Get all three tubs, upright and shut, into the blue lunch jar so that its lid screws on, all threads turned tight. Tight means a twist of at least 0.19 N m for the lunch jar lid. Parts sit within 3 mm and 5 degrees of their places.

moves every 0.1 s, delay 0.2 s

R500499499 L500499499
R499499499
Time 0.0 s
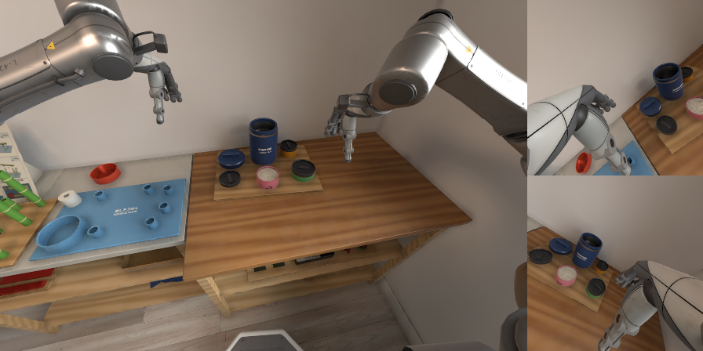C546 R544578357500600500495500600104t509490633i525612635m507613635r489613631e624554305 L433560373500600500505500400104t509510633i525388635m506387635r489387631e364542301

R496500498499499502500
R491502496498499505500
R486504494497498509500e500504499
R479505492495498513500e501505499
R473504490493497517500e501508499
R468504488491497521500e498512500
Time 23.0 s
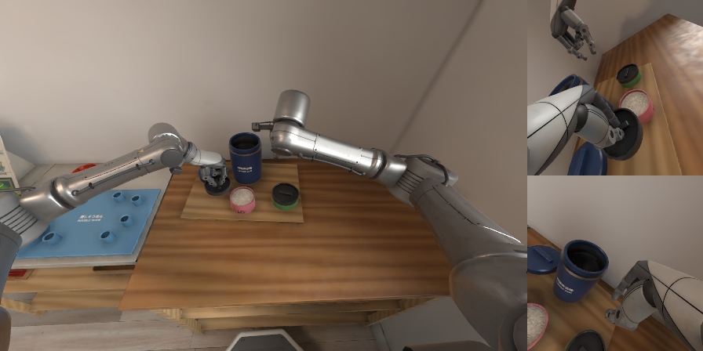C546 R509608381499600501500499600010t516532634i517569635m507547580r489543572e590587322 L459628367499600500411499453000t517460634i517439635m507452569r489454561e372585300

R535538476499515499500e523522476 L533512491500490500500t504463482
R529536480500512499500e519520477 L520509495500494500500t504463482
R520531485500508500500 L509505497t504463482
R512520491499504500500 Lt504463482
R505509495499502499500 Lt504463482
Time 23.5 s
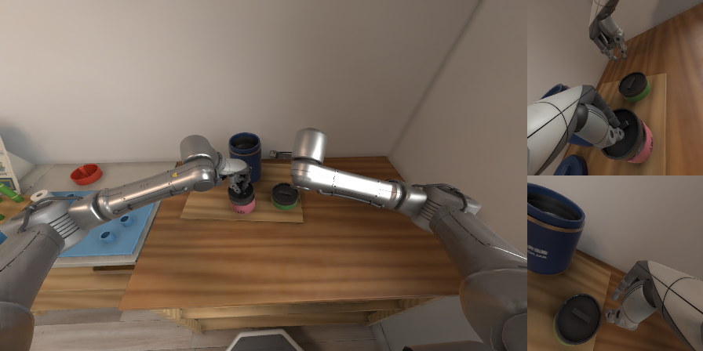C546 R526625370499600501526499597010t516532634i517569635m507547580r489543572e600598311 L476632363500600500422500437000t517460634i517439635m507452568r489454561e381595303

Lt504463482
Lt504463482
Lt504463482
Lt504463482
Lt504463482
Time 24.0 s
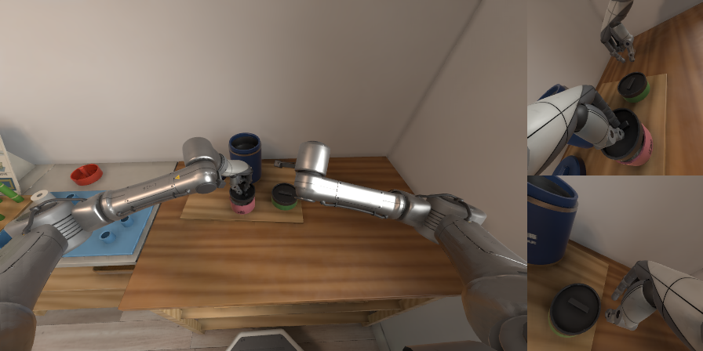C546 R528629368500600500528500596010t516532634i517569635m507547580r489543572e601599309 L476633363500600500422500437000t517460634i517439635m507452568r489454561e381595303

R499500499 L499500498t504463482
Lt504463482
R499500499 Lt504463482
Lt504463481i508536479
Lt504463481
R499500499 Lt504463482
R494502499 L498503500500500499500t504463482
R487506500500499500500 L497508501500500498500t504463482
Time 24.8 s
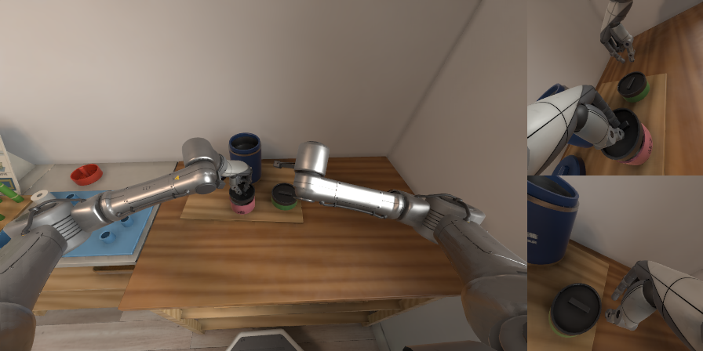C546 R528629368500600500528500596010t516532634i517569635m507547580r489543572e601599310 L476633363500600500422500437000t517460634i517439635m507452568r489454561e381595303

R478511501500498500500 L497510500t504463482
R472514501 L498509500t504463482
R475513501500498500500 L500509499t504463482
R482509500 L500510499t504463482
R491505499501499501500 L500510498t504463482
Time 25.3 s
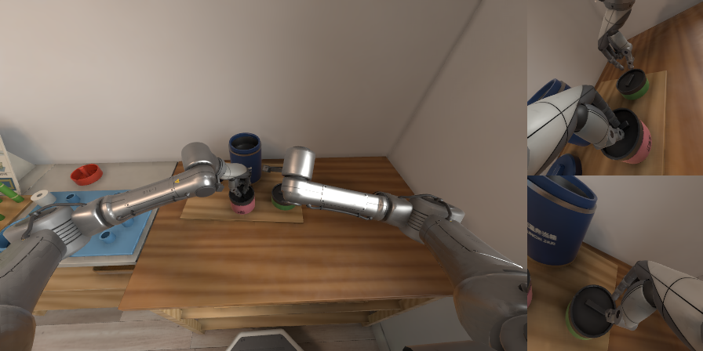C546 R519634369500600500527500596010t516532634i517569635m507547580r489543572e594602312 L475637364502600500422501437000t517460634i517439635m507452568r489454561e380597301

R497502500 L500513498t504463482
L500513499t505463481i508535480
L500513499t505463481
Lt505463481
Lt505463481
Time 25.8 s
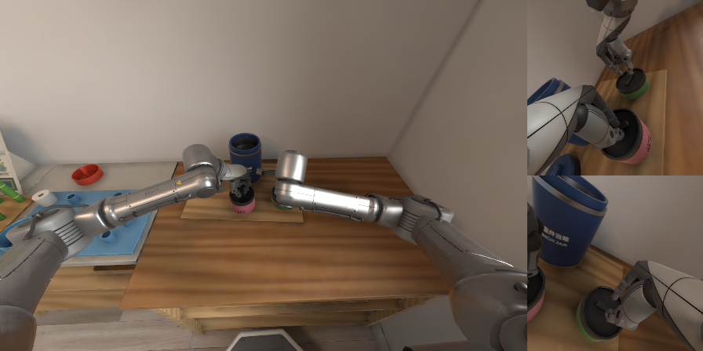C546 R515637370500600501525499597010t516532634i517569635m507547580r489543572e590605314 L475638365502600500422502437000t517461634i517439635m507452568r489454561e381598302

Lt505463481
R500499500 Lt505462481
Lt505462481
R500499501 Lt505462481
Lt505462481
Lt505462481
Lt505462481
Lt505462481
L500507498t505462481
L500497498t505462481
L500482499t505463481
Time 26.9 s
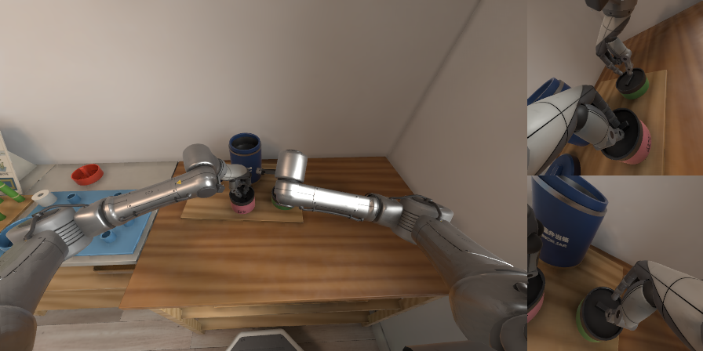C546 R515636371500600501525499597010t516532634i517569635m507547580r489543572e590604314 L475638365502600500422502437000t517461634i517440635m507452568r489454561e381598302

L500464499t505462481
L500449498t505462481
L501442499t505462481
L501440502t505462481
L501441505t505462481
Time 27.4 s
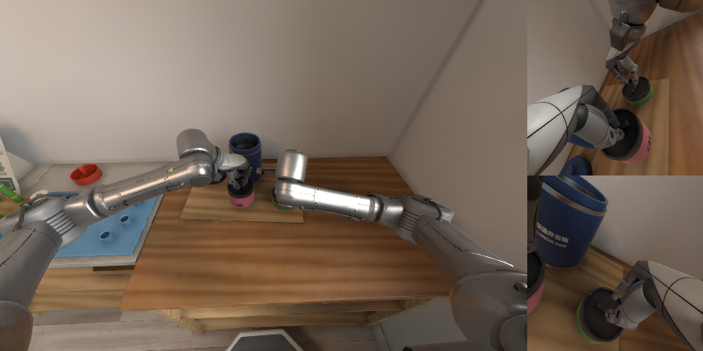C546 R515636370500600501525500597010t516532634i517569635m507547580r489543572e590604313 L475620364502600500422501437000t517461634i517439635m507452568r489454561e379589305

L501442508t505462481
L501442511t505462481
L501445517t505463481
L502449525t505463481
L503461535t505462481
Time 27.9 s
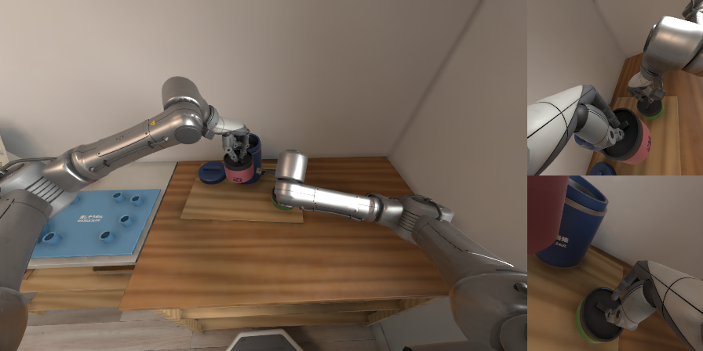C546 R515636370500600500525500597010t516532634i517569635m507547580r489543572e590604312 L475595368502600500422501437000t517461634i517439635m507452568r489454561e380574312

L503477545t505462481
L503493552t505462481
L503505554t505463481
L503512547t505463481
L502513536t505462481
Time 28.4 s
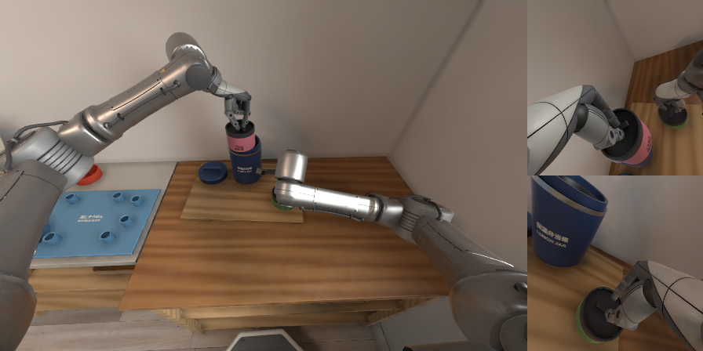C546 R515636370500600500525500597010t516532634i517569635m507547580r489543572e590604312 L477582392502600499422501437000t517461634i517439635m507452568r489454561e394561322

L501509522t505462481
R500499498 L500504509t505462481
Lt505463481
L499499498t505463481
Lt505462481
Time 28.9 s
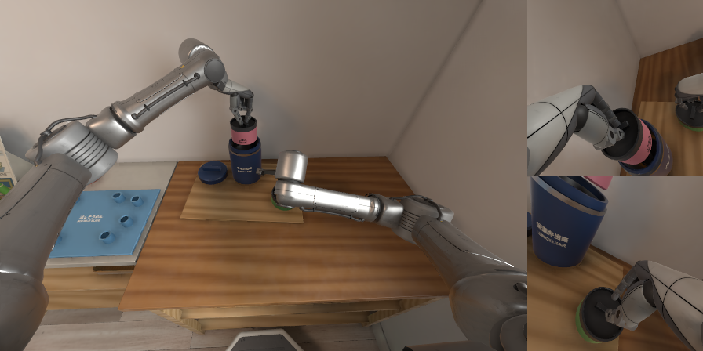C546 R515636369500600501525500597010t516532634i517569635m507547580r489543572e590604312 L478586403502600499422501437000t517461634i517439635m507452568r489454561e401562325

L500499499501500500500t505462481
L500499499t505462481
Lt505463481
Lt505463481
Lt505462481
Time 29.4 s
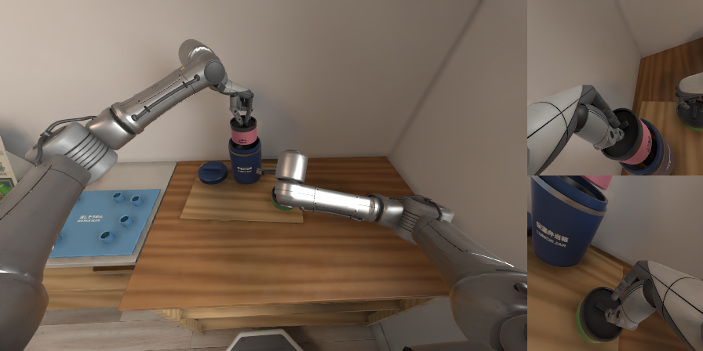C546 R515636370500600500525500597010t516532634i517569635m507547580r489543572e590604312 L477587403502600500422502437000t517461634i517439635m507452568r489454561e401562325

Lt505462481
L500501498t505462481
L500509497501500500500t505463481
L500519497t505463481
L499530498t505462481e499516497
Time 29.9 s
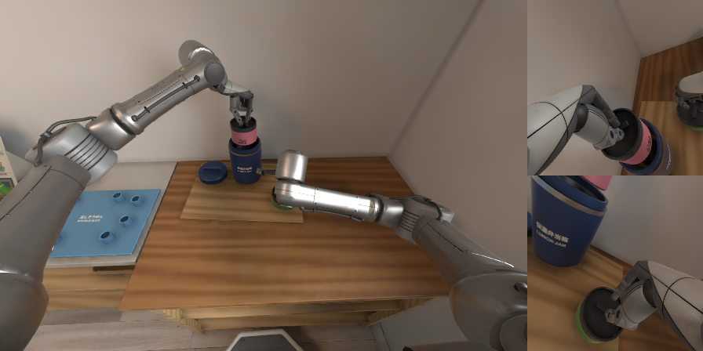C546 R515636370500600500525500597010t516532634i517569635m507547580r489543572e590604312 L477588403502600501422502437000t517461634i517439635m507452568r489454561e400563325

Re500496503 L500533498t505462481e500517497
L499527498t505462481
L500518498t505462481
L500513498t505462481
L500509498t505462481
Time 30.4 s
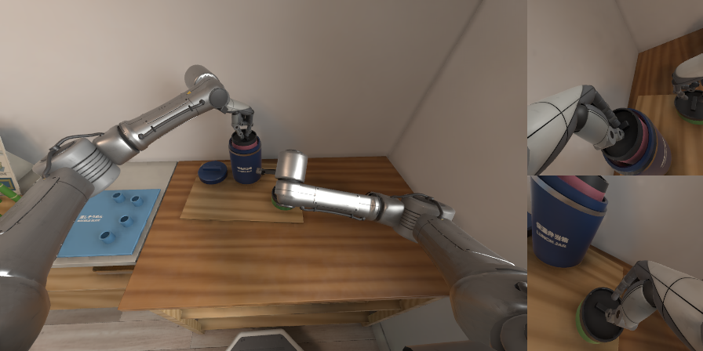C546 R515636370500600501525500597010t516532634i517569635m507547580r489543572e591603312 L477603403502600501422502437000t517461634i517439635m507452568r489454561e399571323

L500504498t505462481
Lt505462481
L500498499t505462481
Lt505462481
R500503499 L500502499t505462481
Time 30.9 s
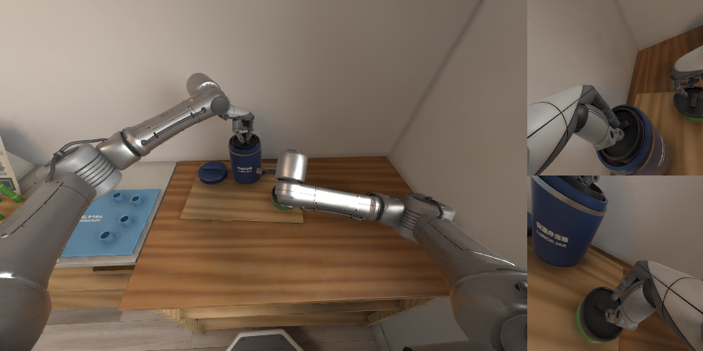C546 R515636370500600500525500597010t516532634i517569635m507547580r489543572e591603313 L477606403502600501422502437000t517461634i517439635m507452568r489454561e399573322

R501511498500498499500 L500512499t505462481
R501518498 L500523499t505463481
R501517498500498500500 L500530499t505463481
R500513498t500501500i500498500 L500529499501500500500t505462481
R500507499t500503500i500495500 L500521499t505462481
R500504498 L500513499t502476491i504522490
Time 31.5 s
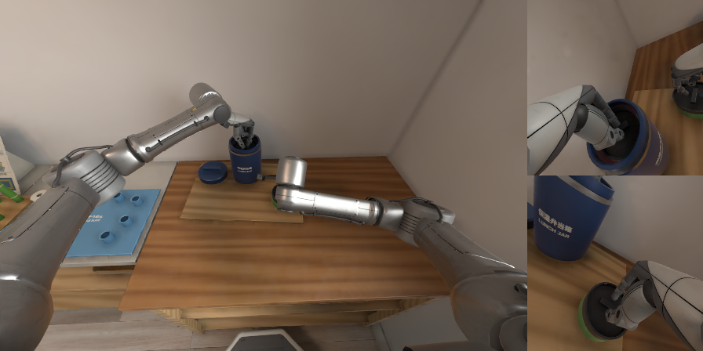C546 R516643369500600500523500597010t516532634i517569635m507547580r489543572e592606310 L477616403502600501422502437000t517461634i517440635m507452568r489454561e400579321

R500504498499500500500t501503500i501495500 Lt501496499i501504499
Rt501503501i501494500 Lt500501500i499500500
Ri501493500 L500500499i499500500
Rt500498500i501492499 L500495499t500501500i499500500
Ri501490499 L499485499t500501500i500499500
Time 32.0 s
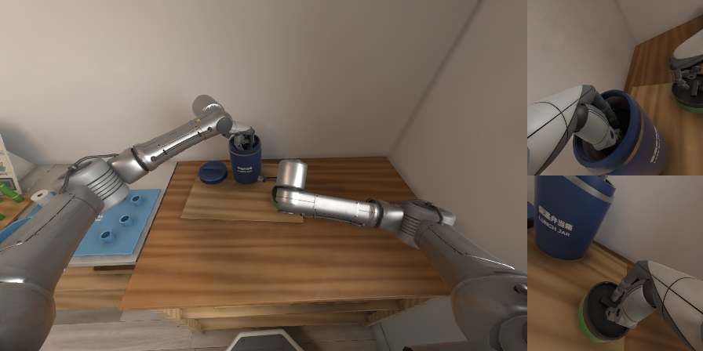C546 R516643370500600501523499597005t516535635i517566637m507547580r489543572e592606311 L477620404502600502422503437001t516462634i517438636m507452568r489454561e401581321

Rt501508498i501490497 L499470499t499503499i499497499
Rt503523493i504478491m500500498r500500497 L499457499500499500500t499504499i499495499m500500502r500502504
Rt504535486i507467482m500500496 L491453499500498500500t500503500m500501508r500501506
Rt505539482i508463477r500500497 L474459501499494501500i500498500m500501506r500501506e486475500
R499502498t505539482i508464478m500500497r500500497 L457474502499491501500m500503505r500501506e476482493
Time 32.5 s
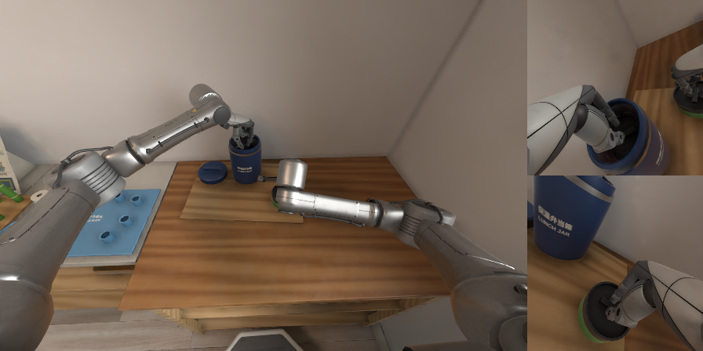C546 R516643370500600501523499597001t516537634i517559637m506547579r489543570e592606311 L477608404502600502423503437007t516466634i517434635m507452569r489455563e399573322

R499497498t505538482m500500497r500500497 L447492502499490501500m500502504r500501505
R499489498t505538482i508464479m500500497r500500497 L446510502499491500500
R500479499t505538482m500500497r500501497 L452525502499491500500t500499500m500500503
R500468499t505537482m500500497r500501497e498485511 L460537501499492501500
R498456500t505538482m500500497r500501497e496479516 L470546500500494501500m500499502
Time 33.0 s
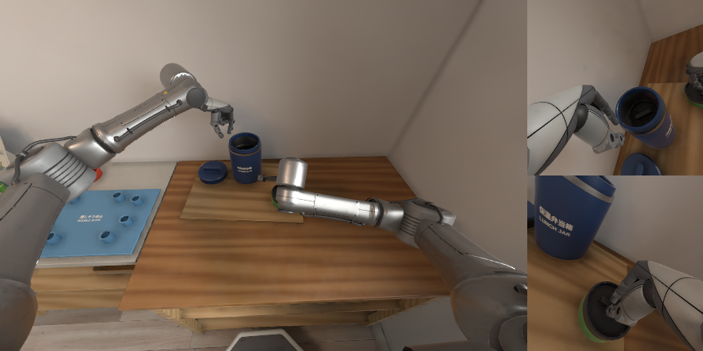C546 R516642369500600500523500597000t516538634i517559636m507547574r489543566e592605311 L457600405501600501432501427007t516467634i517432635m507455577r489456571e388570317

R497447502t505538482m500500497r500501497e492476519 L477551500500495501500
R494443504t505537482m500500497e491469523 L485555499500496501500
R491444506t505537482m500501497r500501499e495453527 L491552499500497501500m499499501
R489445510500501500500t505538482r500501499e495437530 L496543499
R485448513t505537482e492430528 L499528499501499500500
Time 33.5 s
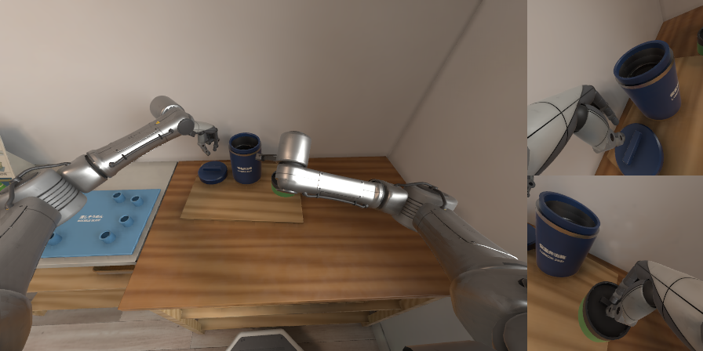C546 R514617371500600500523500597000t516538634i517559636m507548569r489545561e590590321 L441627406500600500440500420006t516466634i517433635m507454579r489456571e382584310

R480451517t505537482e486428525 L500513498
R474456521500501500500t505538482e479431521
R469465526t505538481e471441517 L500499498
R464474530t504538481e462462514
R462485533t504537481
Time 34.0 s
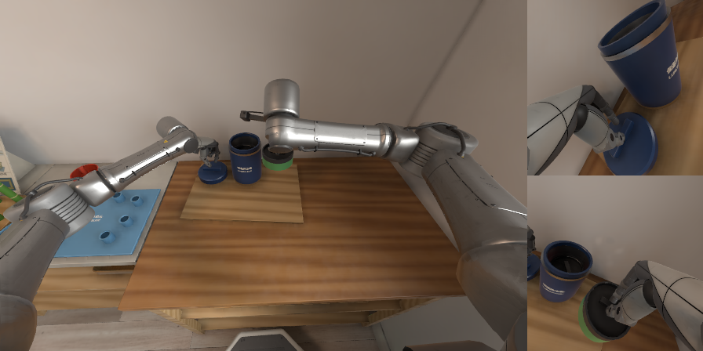C546 R504594380500600500525500597000t516538634i517559636m507549568r489546560e581556333 L440637406500600500441500419007t516466634i517433635m506453580r489456571e383588308

R460495534t504537482
R460503535501501500500t504537482
R463507532t504537482
R470508524t504537482
R481507515t504537482
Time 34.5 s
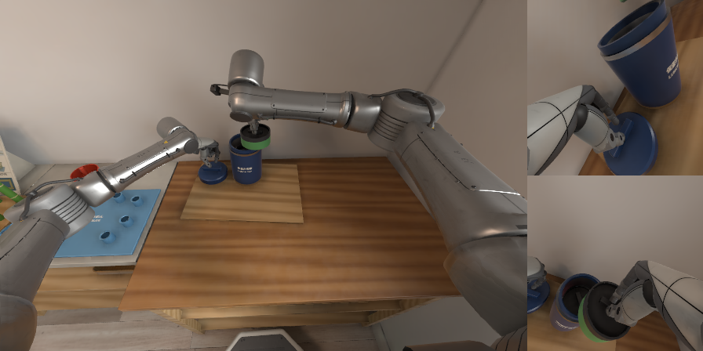C546 R484590397501600499526501597000t517538634i517559636m507549568r489546560e557551338 L441638406500600500441500419007t516466634i517433635m506453580r489456571e383588308

R492504507t504537482
Rt504537482
Rt504537482i508464479
Rt504537482
Rt504537482
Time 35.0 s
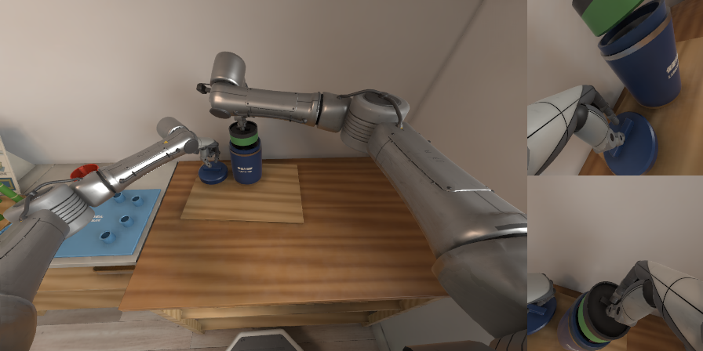C546 R477592404501600500526500597000t516538634i517559636m507549568r489546560e551552338 L441638406500600500441500419007t516466634i517433635m506453580r489456571e383588308

R501499498t504537482
R502499497t504537482
R502499497t504537482
Rt504537482
Rt504537482
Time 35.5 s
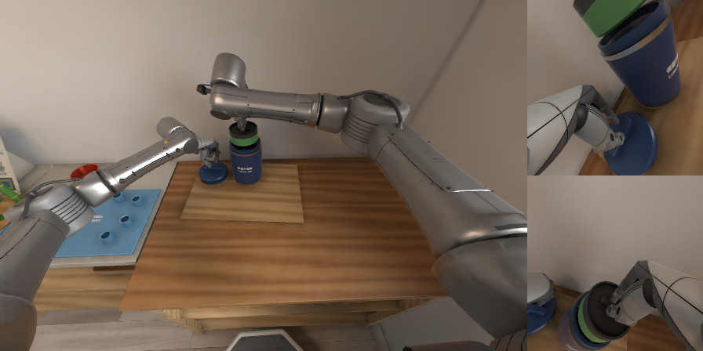C546 R477593404501600500526500597000t517538634i517559636m507549568r489546560e551552338 L441638406500600500441500419007t516466634i517433635m506453580r489456571e383588308

Rt504537482
Rt504537482
R502501499501500502500t504537482
R503505499503500503500t504537482
R504508499t504537482
R503508499t504537482
R502507499500500501500t504537482
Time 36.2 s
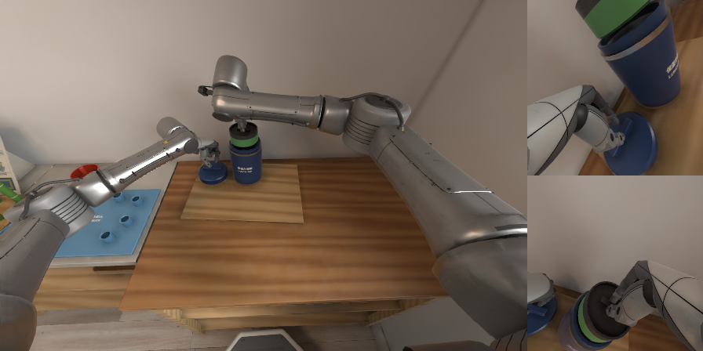C546 R477594403498600502526498597000t517538634i517559636m507549568r489546560e553554338 L441638406500600500441500419007t516466634i517433635m506453580r489456571e383588308

R501506498t504537482e500502500
R501504498t504537482
Rt504537482
Rt504537482
Rt504537482
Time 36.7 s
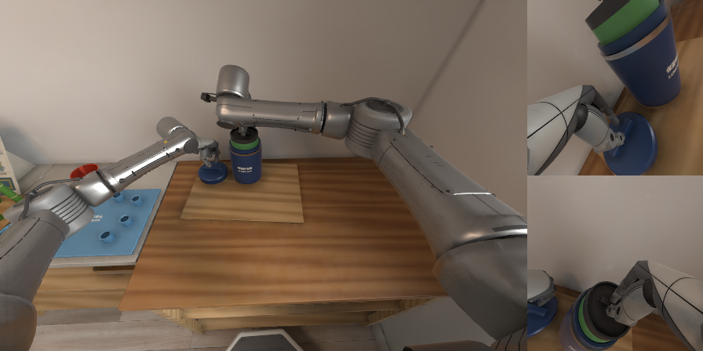C546 R478598403497600503526498597000t517538634i517559636m507549568r489546560e554555338 L441637406500600500441500419007t516466634i517433635m506453580r489456571e383588308

Rt504537482
Rt504537482
R502498499t504538482
Rt504538482
R502497499t504537482
Rt503537482
Rt503538482
Rt503538482
Rt503538482i507464480 Lt500501500i499498500
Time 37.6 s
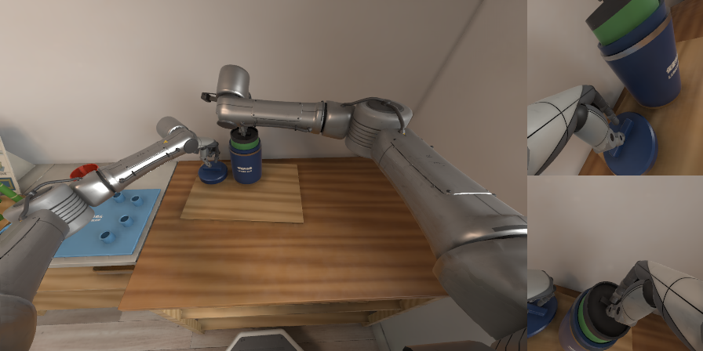C546 R478597404497600503526498597000t517538634i517559636m507549568r489546560e554555338 L441637406500600500441500419007t516466634i517433635m506453580r489456571e383588308

Rt503538482 Lt497514503i499481501m500496510r500500504
Rt503538481 Lt494538501i500454495m498478531r499494523
Rt503537481i507464479 Lt491561488i505438483m497438540r497461547
Rt503537482 Lt493557478i504448477m499415521r496417538
Rt503537482 Lt496537480i507474485m502429500r499416515
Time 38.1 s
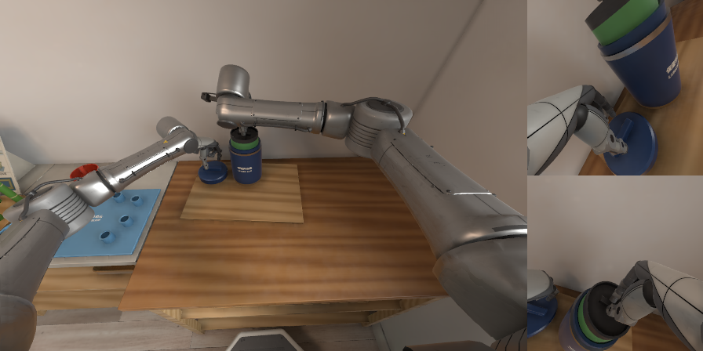C546 R478597404497600503526498597000t517539634i518560636m507549568r489546560e554555338 L441637406500600500441500419054t511491637i516400634m505442603r489454587e383588308

Rt503537482 Li505487490r503446493
Rt503537482 Li504495496m502487494
Rt503537482 Lr502489493
Rt503537482
R501502498t503537482 L501501499t500500499i500503503m500504503r500500502
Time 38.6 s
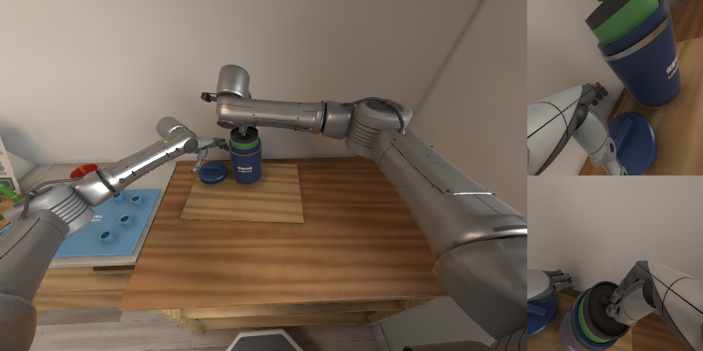C546 R478598404497600503526498597000t517539634i518560636m507549568r489546560e554555338 L441637406500600500441500419104t506539616i525358612m506358613r488364613e383588308

R501510498t503537482 L501508499t500498501i500505505m500506505
R501518499501500499500t503537482 L502518499499500500500i500505505m500506505r500505505
R501521500t503537482 L502527498t501495503i500505505m500505505r500504503
R501520499t503537482 L502529498t501495504i500505505m500505505r500505505
R502515498t503537482 L501523498t500495504i500506505m500505504r500505504
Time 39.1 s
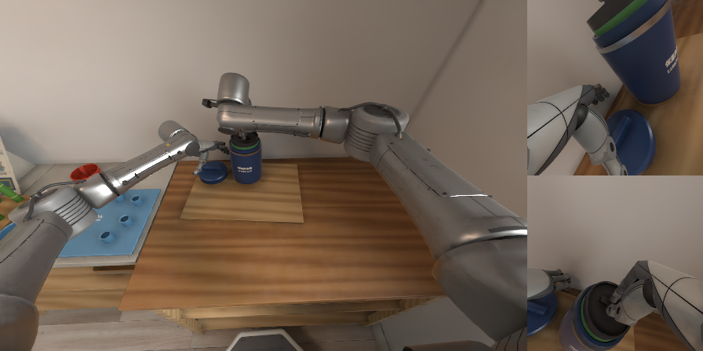C546 R478603404498600503526497597000t517539634i518560636m507549568r489546560e554557338 L441642406500600499441499419104t506537616i525363617m507363618r489363614e384589308

R502509498t501523491i504477490 L501514498t500495506i500507505m500506505r500506505
Rt500504499i500496499 L501506499t501491506i500509506m500508506r500508506
Rt500499500i500501500 Lt501489506i500510508m500510508r500510507
R501500499 Lt501489505i500511508m500511508r500511507
R503496499i500500499 Lt500498502i500511507m500511507r500511507
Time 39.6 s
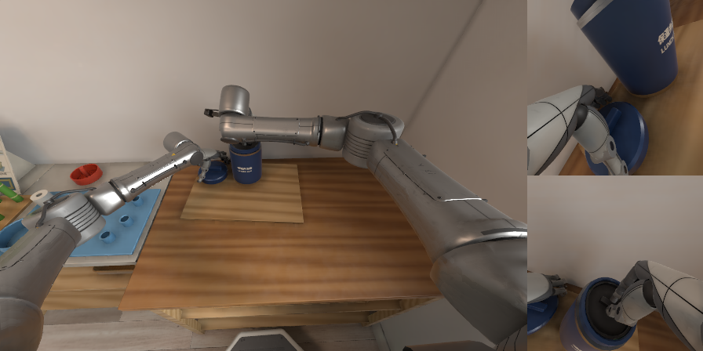C546 R478608404498600504526497597002t516537634i517562637m507549568r489546560e553562337 L441652406500600500441499419104t507526625i525375627m507375628r489375624e387594307

R507487498t500499500i500501500 Lt499508496m500502501
R516479497501500504500t500497499i500503499e520492500 Lt498497502i500507502m500503499r500501500
R529477494503499514500t499495500i499507500m500500502r500498504e549500496 Lt499477508i499511502m500506499r500505501
R539482492504498523500t499497500i499505499m500499508r500499506e569514489 Lt498464511i499520503m500511501r500506501
R538490492505498528500t500500501i499503500m500499505r500499506e570527482 Lt498467509i499520503r500504501
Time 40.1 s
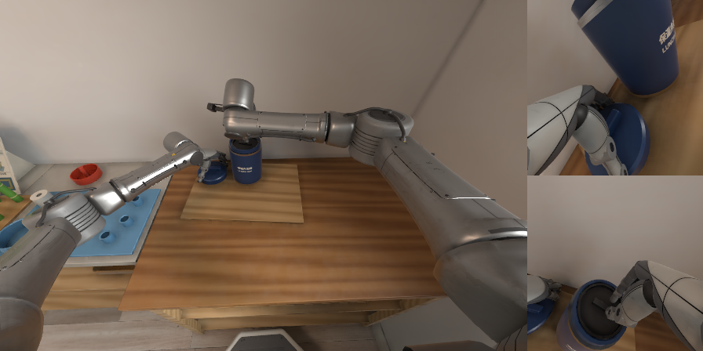C546 R483602403491599506526497597007t516534634i517565636m507549568r489546561e564560337 L441652406500600500441500419104t507526626i525384633m506382631r489384629e388594307

R530498494505498529500t500501500m500499508r500499506e561532477 L502498499t498467509i499521504m500511502r500505501
R522505495505498530500i500499500m500500506r500499505 L500492499t498467509i498519504r500504501
R518509496506498530500r500499504 L498485499t498467509
R515513496506498530500 L497477499t497467509
R514517496506498530500m500500501 L497468499t497467509
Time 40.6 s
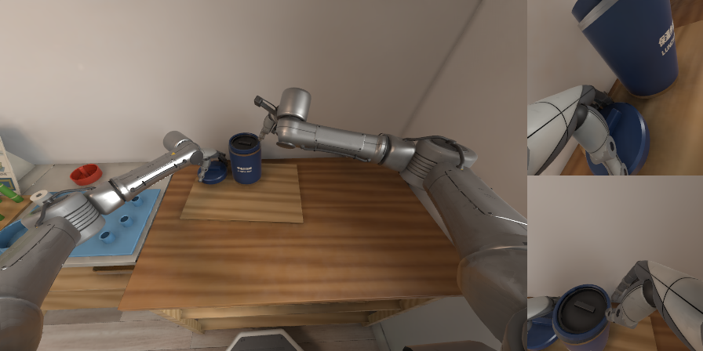C546 R495601401445582513523500597008t516534634i517568636m507547579r489544570e593577324 L440649406499600499442499419104t507524627i525386633m507383632r488385630e386593307

R513521496506499530500 L495456499500498500500t497468509
R512526497506499530500m500500501 L495448499500495500500t497468509
R511531497506498530500 L496443499500493500500t497468509r501504501e492474506
R511535497506498528500 L499444499500490500500t497467509m500509501e494474506
R511534497505499522500 L503443499500488500500t497468509
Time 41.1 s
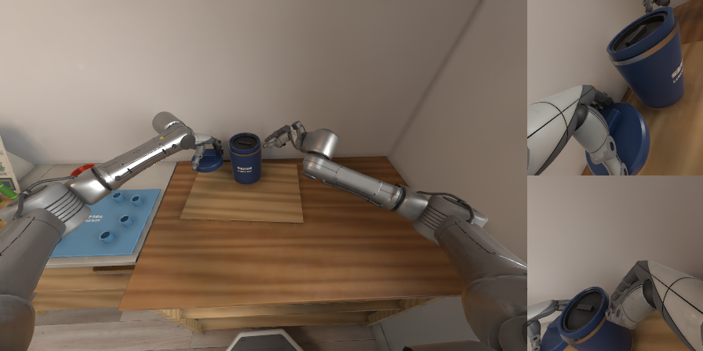C546 R499609400414548517520501598007t516534634i517567635m507547580r489543571e601600309 L438630406500600500445500416104t507525627i525387633m507384632r488385630e382586308

R508527497504500516500 L509445499500484500500t497468509
R504515498 L516447499500480500500t497468508
L525454499500476500500t497468508i499519503
L534464499500474500500t496468508
L542477498500473500500t496468508
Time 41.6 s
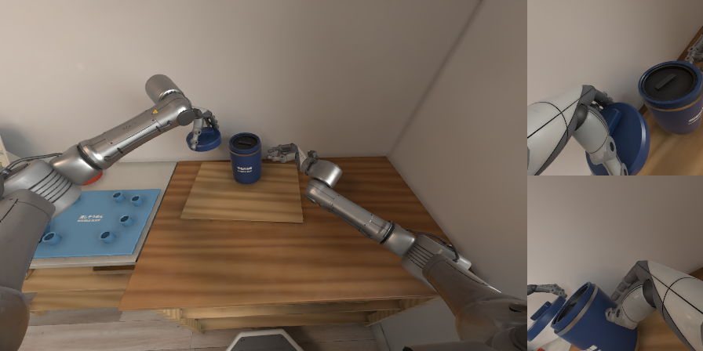C546 R502621399404521518518499598007t516534634i517567635m507547580r489543571e596621293 L444601406500600500475500403104t507525627i525387633m507384632r489385630e383573314

L549489498500473500500t496469508
L552499498500474501500t496469508
L554508498500477501500t496469508e558500522
L550513498500481501500t496469508
L540513498500487501500t496469508i498520503
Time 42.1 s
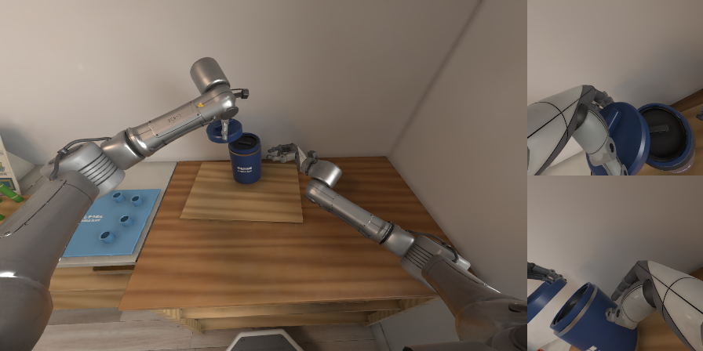C546 R502621399404521518519499598007t516534634i517567635m507547580r489543571e596621293 L465596406500600500517500402104t507524627i526387633m507383632r489385630e401572323

L526509498500493500500t496469508
L512504498t496470508i498520504m500510501
Lt496470508
Lt496470508
Lt496470508
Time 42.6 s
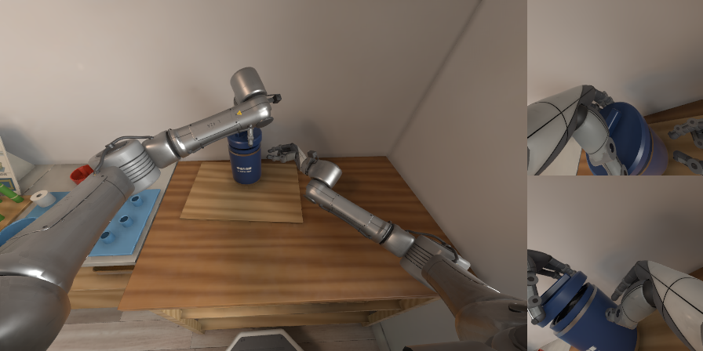C546 R502621399404521518519499598007t516534634i517567635m507547580r489543571e595621293 L479601405500600500534500406104t507525627i526387633m507384632r489385630e419573328

R500499499 Lt496470508
Lt496470508
R499499499 Lt496470508
R498499499 Lt496470508
Lt496471508
Lt496471508
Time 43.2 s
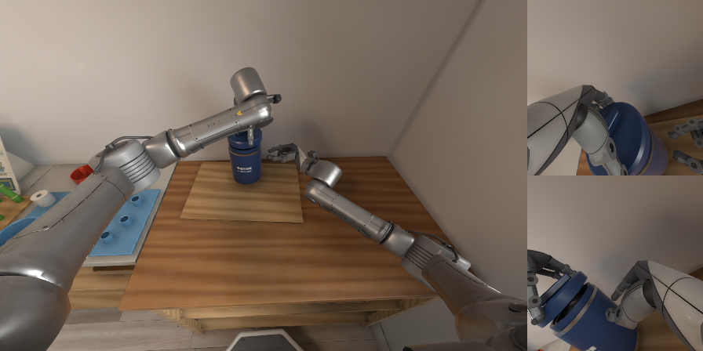C546 R502621399404521518519500598007t516534634i517567635m507547580r489543571e596621293 L480601405500600500533500406104t507525627i526387633m507384632r489385630e419573328

Lt496471508
Lt496471508
Rt499495502i499509501m500501503r500500501 Lt496471508
Rt495474502i499533498m499509519r499501511 Lt496471508
Rt492450495i501556489m497541539r497521539 Lt496471508
Rt492438482i506559479m497574532r496568547 Lt496471508
Rt494454481i508537482m499578511r500594523 Lt496471508
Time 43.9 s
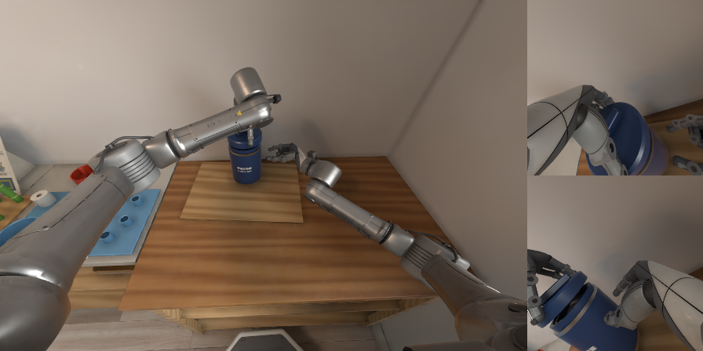C546 R502621399404521518519499598055t511508636i516600634m505558603r488545588e596621293 L480601405500600500533500406104t507525627i526387633m507384632r489385630e419573328

Rt498476485i507518488m504555494r501577496 Lt496471508
Ri504509493r503537486 Lt496472508
Rt500497496m502510496r501511493 Lt496472508
Rr501503498 Lt496472508
Lt496472508i497520503
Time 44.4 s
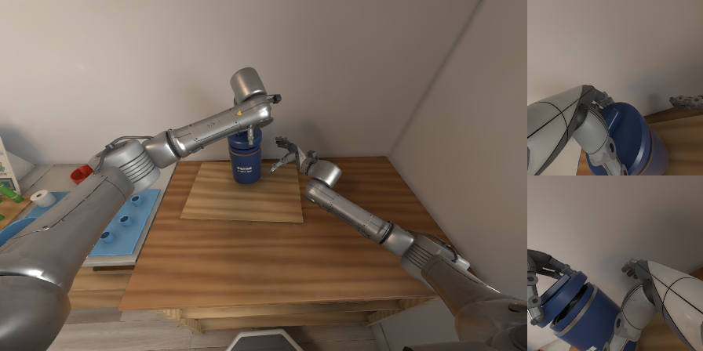C546 R502621399404521518519499598104t506462617i525641613m506640614r488641609e595621293 L480601405500600500533500406104t507525627i526387633m507384632r489385630e419573328

R498499499i500498502m500498502r500499501 Lt496472508
R491502500t500503502i500495505m500495505r500496504 L498502499500500501500t496472508
R480506502t501507505i500491508m500491508r500492508 L497506499499500501500t495472508
R469511504t500506505i500494505m500494505r500490509 L497507499t495472508
R463513505499501500500t500505505i500494505m500494505r500495505 L498506499t495472508
R465512504t500506506i500495504m500495504r500495504 L499506499t495472508
